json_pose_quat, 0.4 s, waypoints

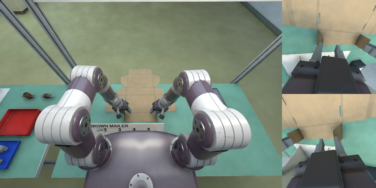R 344 -95 98, 1 33 -95, 1 -95 -33, 36. L 344 105 100, 0 -31 -95, 1 -95 31, 42. Base. Head 0 58. Camera 13 0 877, 53 0 -85, 0 -100 0
{"right": {"position": [0.344, -0.095, 0.098], "rotation": [0.165, -0.986, -0.004, -0.005], "gripper": 0.036}, "left": {"position": [0.344, 0.105, 0.100], "rotation": [0.159, 0.987, 0.005, -0.001], "gripper": 0.042}, "base": [0.000, 0.000, 0.000], "head": [0.001, 1.013]}

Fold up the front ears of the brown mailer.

{"right": {"position": [0.342, -0.095, 0.099], "rotation": [0.168, -0.986, -0.004, -0.004], "gripper": 0.041}, "left": {"position": [0.344, 0.105, 0.099], "rotation": [0.162, 0.987, 0.005, 0.001], "gripper": 0.043}, "head": [0.001, 1.011]}
